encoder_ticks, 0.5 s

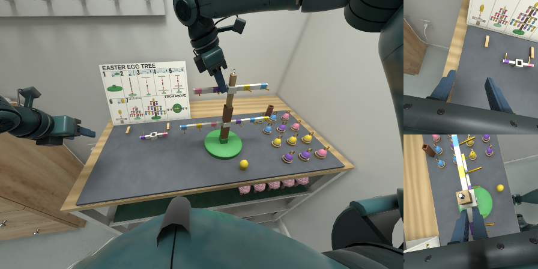R joints 128 10 -122 73 116 -101 139, 505 -135 1149, 1 -42 -91, -100 -1 0, 9. L joints 99 79 -96 122 68 -66 48, 479 338 1029, 57 0 -82, 0 -100 0, 56. Torso joints 408. Base. Camera 110 -12 1340, 71 -10 -70, -14 -99 0
3504,2161,666,2883,3371,897,3624,9,3172,2946,952,3438,2817,1296,2596,56,408,0,0,2048

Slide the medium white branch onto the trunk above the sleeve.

3466,2167,636,2938,3351,970,3663,0,3170,2946,951,3438,2815,1297,2598,56,409,0,0,2048
